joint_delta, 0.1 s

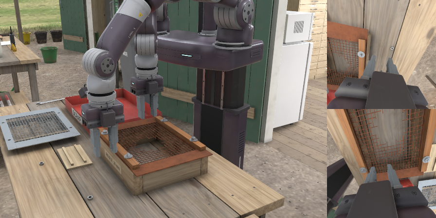R joints -43 35 30 101 -1 13 -30, 324 51 131, 0 1 -100, 96 -27 0, 34. L joints -2 59 18 60 0 43 77, 578 167 132, 1 0 -100, 96 -26 1, 34. Torso joints 882. Base. Camera 1033 841 532, -66 -67 -34, -71 70 0

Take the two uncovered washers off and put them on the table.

R505501500500506499488500 L497507496492498506505500 B457511500
